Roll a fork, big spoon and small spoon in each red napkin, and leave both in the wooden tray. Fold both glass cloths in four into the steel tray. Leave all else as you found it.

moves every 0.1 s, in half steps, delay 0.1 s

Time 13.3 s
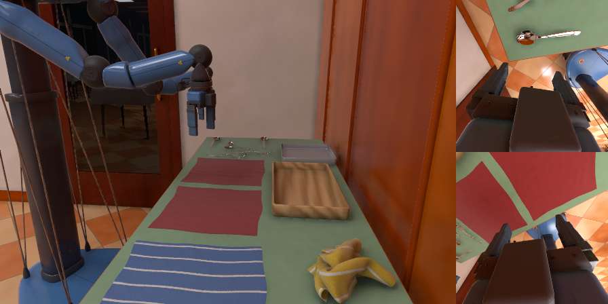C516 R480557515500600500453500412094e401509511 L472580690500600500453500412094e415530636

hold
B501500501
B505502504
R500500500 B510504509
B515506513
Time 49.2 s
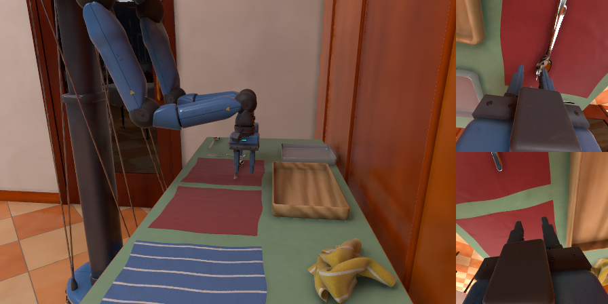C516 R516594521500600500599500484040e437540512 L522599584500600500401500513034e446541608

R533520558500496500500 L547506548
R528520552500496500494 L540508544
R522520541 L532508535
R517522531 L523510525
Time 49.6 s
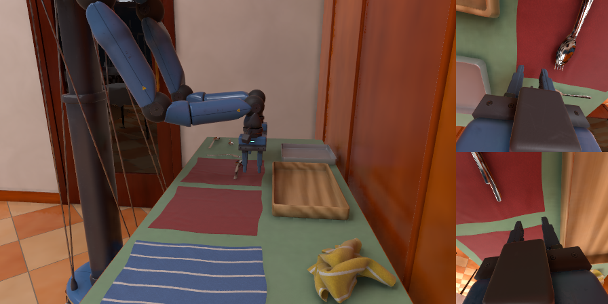C516 R523599531499600499599500486040e444537516 L530600593499600500401499513034e452540609

R513526524 L516518516
R507530515 L508526507
R507530511 L505528504
R504526508 L503524503
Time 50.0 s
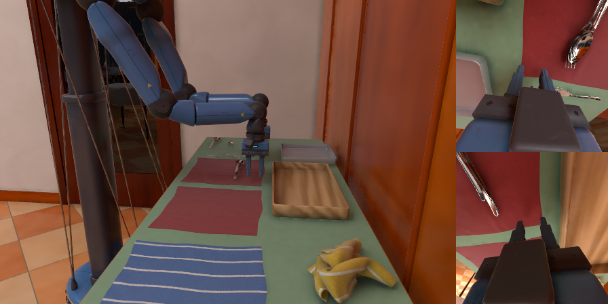C516 R525605536499600500599500486034e448535518 L534605596500600500401500513034e455538610

R501514504 L501514503
hold
hold
hold
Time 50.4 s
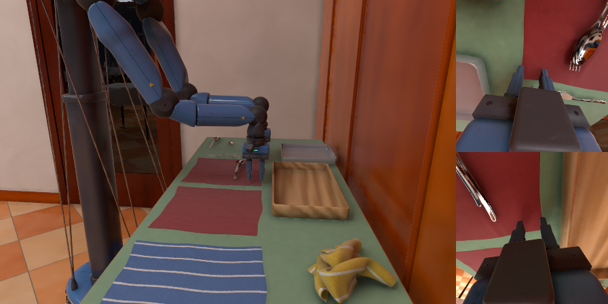C516 R525608537500600500599500486034e449534519 L534608596500600500401500513034e456538610

R500500500
L500500500
L500502500
R500504500 L500506500
R500510500 L498508499
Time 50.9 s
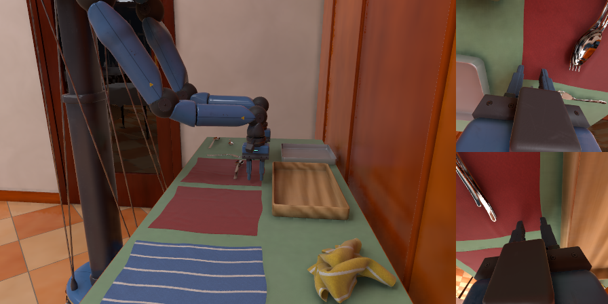C516 R525608537500600500599500486034e449534519 L534608596500600500401500513034e456538610

R500512500 L498510499
R502512501 L497512501
R502510501 L497510501
R500506500 L498506499
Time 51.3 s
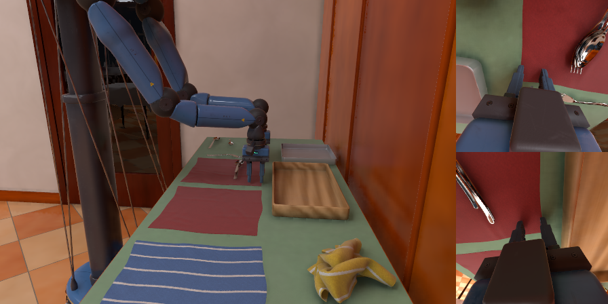C516 R526611537500600500599500486034e450533519 L534611596500600500401500513034e456538610

hold
L500500500
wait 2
R500504500 L500504500
R500506500 L500506500
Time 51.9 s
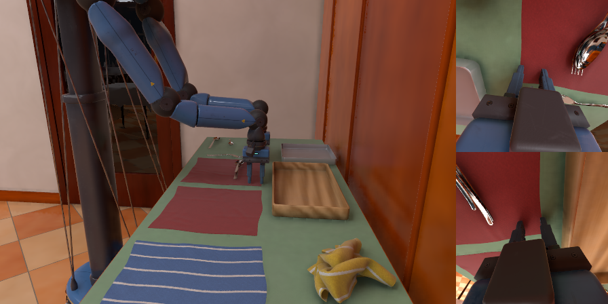C516 R526611537500600500599500486034e450533519 L534611596500600500401500513034e456538610

R498506499
hold
hold
R498506499500498500494 L497506501500500500494
R496506501500498500490
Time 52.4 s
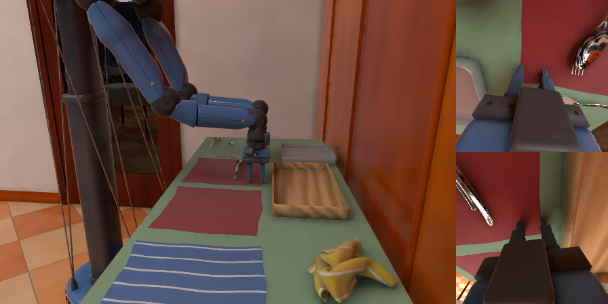C516 R526611537500600500599500486034e451533519 L534611596500600500401500513034e456538610

R494506500 L496506501500500500494
R494504500499500502490 L493506502
R491504501 L493504502500500500494
R491504501500500500490 L491504501
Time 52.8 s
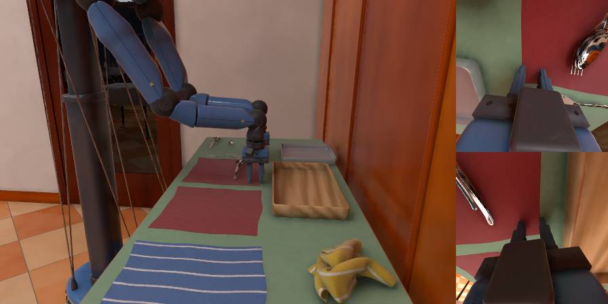C516 R525611537500600500599500487024e450533519 L533611596501600500401501513028e455538610

R492504499500500500490 L493504502500500500494
R494504500500500500494 L491504501
R492504499 L493504502499500502494
R492504499 L493504502
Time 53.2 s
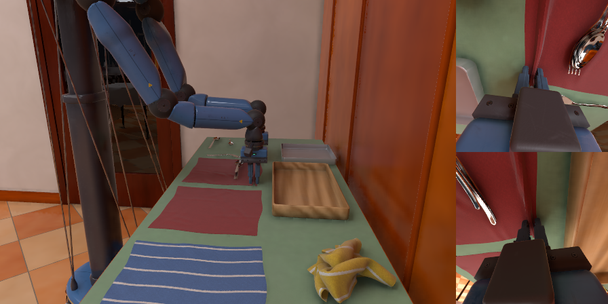C516 R524611537501600500599499487014e448534519 L532611597501600500401501513016e454539610

L496504501502500501497
hold
hold
L497504501499500502497
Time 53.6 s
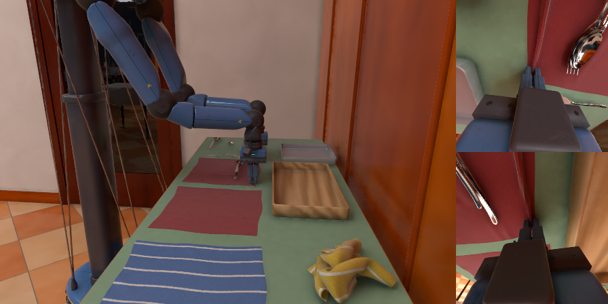C516 R523611537501600500599499487008e447535519 L531611597500600500401500513007e454539610

hold
R497504501 L497506501500500500500
hold
L497506501500500500497
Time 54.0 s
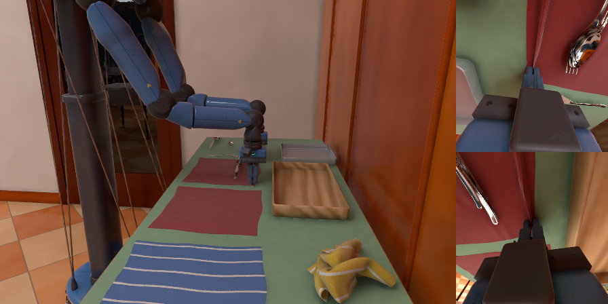C516 R523611537501600500599499487008e447535519 L531611597500600500401500513002e453539610

hold
hold
L498506499502500501504
hold
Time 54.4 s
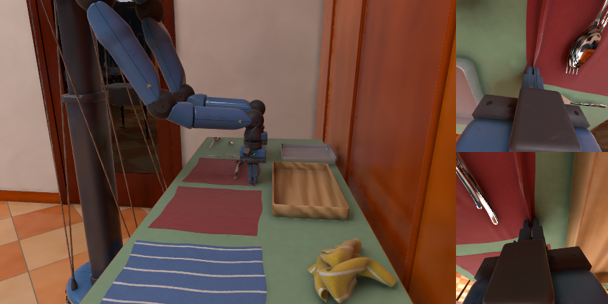C516 R523611537501600500599499487008e447535519 L531611597501600500401501513002e453539610

L497506501499500502500
R498504499
hold
hold
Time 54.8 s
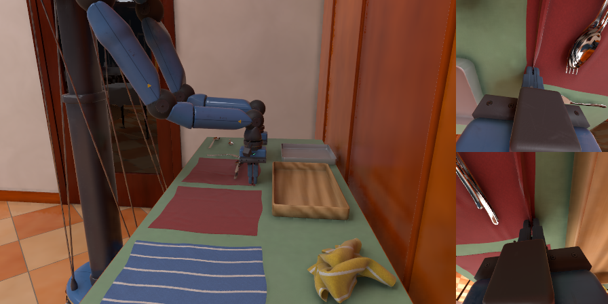C516 R523611537501600500599499487008e447535519 L531611597500600500401500513002e453539610

hold
hold
hold
hold
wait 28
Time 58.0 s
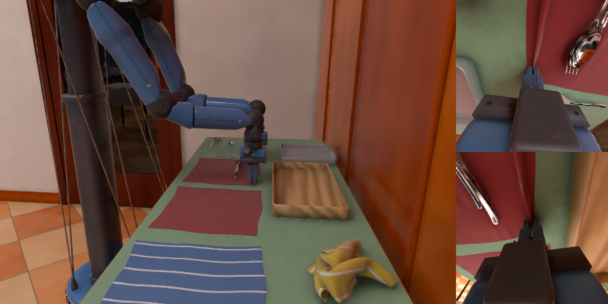C516 R523611537501600500599499487008e447535519 L531611597500600500401500513002e453539610

hold
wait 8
R494494500501500498500 L496496501501500498500
R489484500499500496500 L491486501500500494500
R487474502499500491500 L487474502499500491500
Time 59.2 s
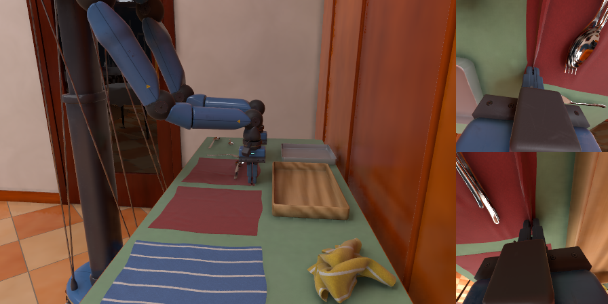C516 R522610537502600500599498487008e444536519 L530610597502600500401502513002e451540611

R485468501500500489500 L484468503500500489500
R485466501498500489500 L484466503498500489500
R487468502497500490500 L487468502498500489500
R489474502498500493500 L490474503499500491500
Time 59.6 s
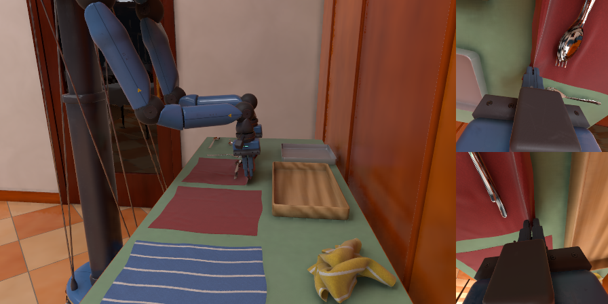C516 R519603538511599499599489487008e436540517 L527603597511599498402511513002e442543612

R494482500500500494500 L493482502500500494500
R496492499 L496490501
hold
R500498500
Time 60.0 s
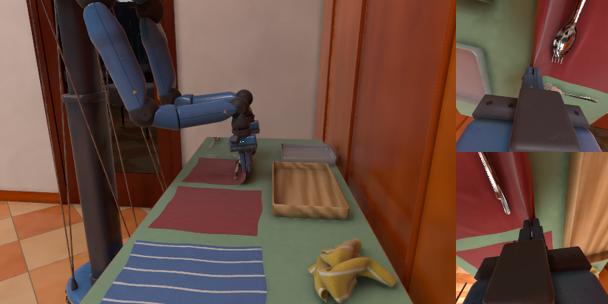C516 R518600538514599499598486487008e433541517 L526600597514599498402514513002e439543613

hold
hold
R491498501498500495500 L493496502500500494500
R482494502498500489500 L482492502498500489500
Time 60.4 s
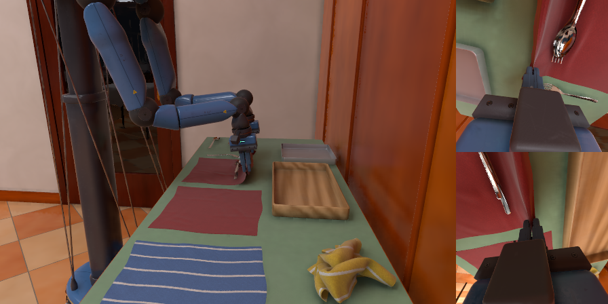C516 R518600538515599498598485487008e432541516 L525600597516599498402516513002e437543613

R473490503498500482500 L473490503497500484500
R469488504497500480500 L471488505498500480500
R466490505498500480500 L469490504497500478500
R469496504498500480500 L471496503497500480500
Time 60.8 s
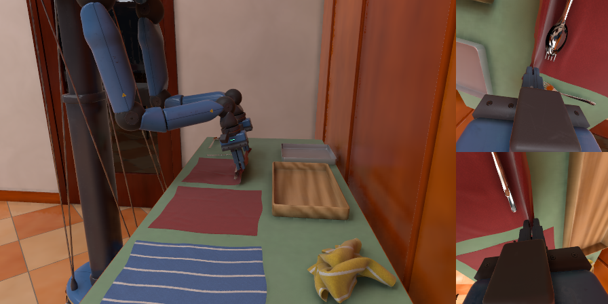C516 R512598539527596496595472488008e423543515 L520598598527596497405527513002e428545615

R471504503497500480500 L475502504497500480500
R471510503497500480500 L477508505497500480500
R471518505499500478500 L476516502497500478500
R471524505499500478500 L476520502499500478500
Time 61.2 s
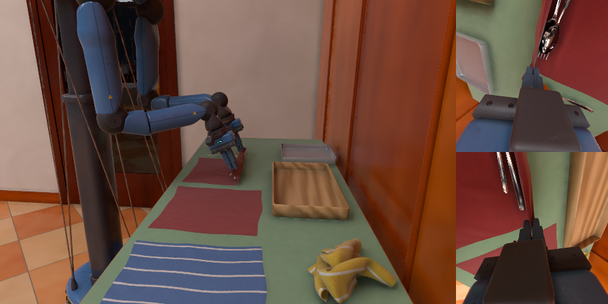C516 R505600540544590495589456488008e407545509 L514599599544590494411544512002e410544619

R471526503497500480500 L476522502498500480500
R473528503498500482500 L480522503496500482500
R480524503499500485500 L484520503497500484500
R487518502498500489500 L489516502498500487500
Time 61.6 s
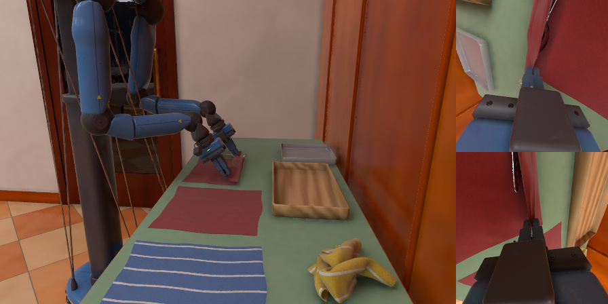C516 R499605540555583493583445489007e400544505 L509604600555583492417555511002e401542620

R493510502 L493510502
hold
hold
hold
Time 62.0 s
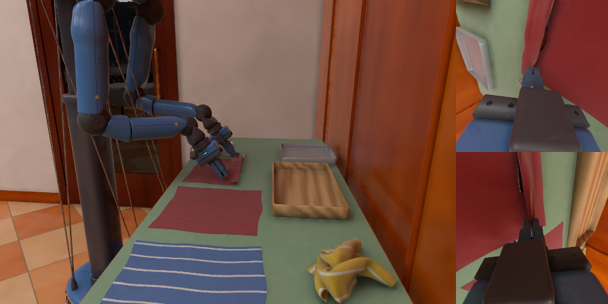C516 R498607541558581492580442490007e398544503 L508605600558581492420559511002e398541621

hold
R498500499501500498510 L500498500500500500515
hold
hold
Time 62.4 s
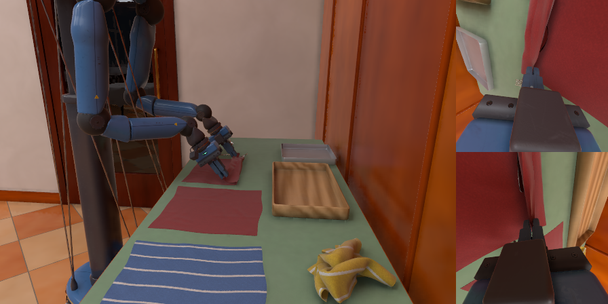C516 R498607541558581493580441489007e398544503 L508605600558581492420559511002e398541621

L500500500
hold
hold
R500498500500500500517 L500500500500500500517
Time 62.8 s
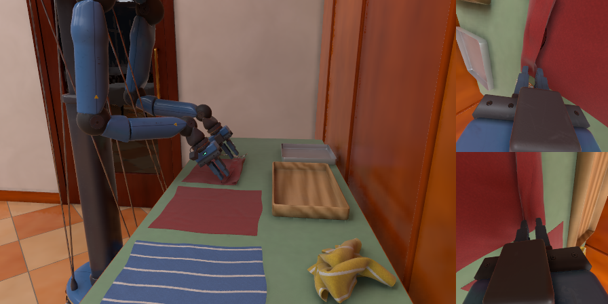C516 R498607541559581493580441489017e397544503 L508605600558581492420559511017e398541621

hold
hold
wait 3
R496500501499500502500 L496498501
R487498502 L485496501501500503500
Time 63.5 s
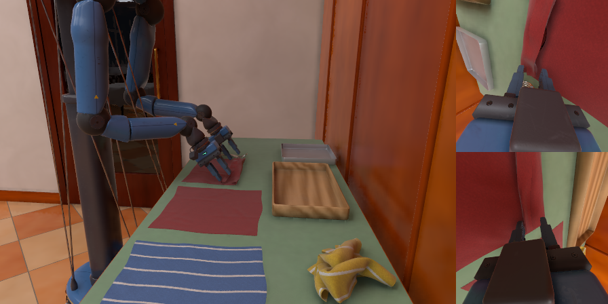C516 R498607541558581492580441489034e397544503 L508605600558581492420559511034e397541621

R475494504501500503500 L473494503
R465490505501500504500 L465494505501500504500
R458492504500500506500 L460494505500500506500
R463494504500500506500 L465494505501500504500
